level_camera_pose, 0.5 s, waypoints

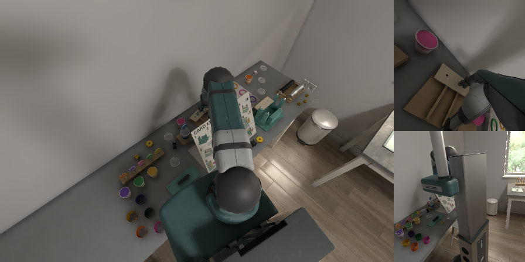R 57 951 723, 34 93 -10, -51 27 82, 96, tips 15 -12 123, 24 101 126, 7 106 125. Base. Head -28 58. Camera 1873, 0 85 53, 100 0 0
R514738431534593490449527582096t500500500i500500500m500500500 B500500500 E500500

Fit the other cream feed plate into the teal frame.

R505738444539587529433506574096i500503499m500501501
